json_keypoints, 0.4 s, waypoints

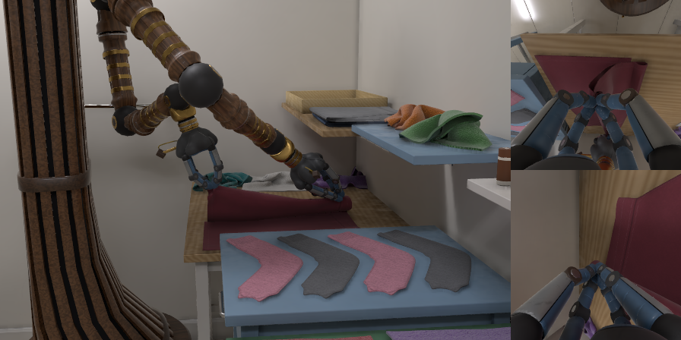R 751 -274 830, 76 -2 -64, -44 72 -54, 2, tips 0 -9 181, 11 -1 184, -2 13 178, -7 2 182. L 348 -259 887, 32 -11 -94, -53 80 -28, 6, tips 0 13 175, 10 -1 172, 2 -12 174, -10 2 172. Camera 46 -1943 1282, 25 95 -20, 97 -26 -1
{"right": {"points": [659.7, -272.5, 907.1, 756.4, -282.4, 835.8, 746.5, -266.3, 823.7], "thumb": [0.0, -8.9, 181.2], "index": [10.6, -0.8, 183.9], "middle": [-2.2, 13.1, 178.0], "ring": [-7.1, 1.7, 182.4]}, "left": {"points": [310.1, -245.8, 999.8, 341.6, -248.9, 883.3, 355.3, -269.6, 890.4], "thumb": [0.0, 13.1, 174.8], "index": [10.3, -1.2, 172.0], "middle": [2.5, -12.3, 173.7], "ring": [-9.5, 2.4, 172.5]}}

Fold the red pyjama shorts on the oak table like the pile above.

{"right": {"points": [659.3, -307.3, 897.4, 750.7, -313.7, 819.2, 740.8, -299.6, 809.1], "thumb": [0.0, 22.6, 158.9], "index": [-37.7, -0.1, 148.6], "middle": [0.0, -22.3, 151.3], "ring": [39.5, -0.2, 148.4]}, "left": {"points": [303.5, -306.7, 969.1, 332.2, -310.4, 852.2, 343.0, -326.5, 857.1], "thumb": [0.0, -3.9, 163.5], "index": [-11.7, -0.4, 156.9], "middle": [0.4, 12.5, 156.4], "ring": [12.4, 0.3, 157.1]}}
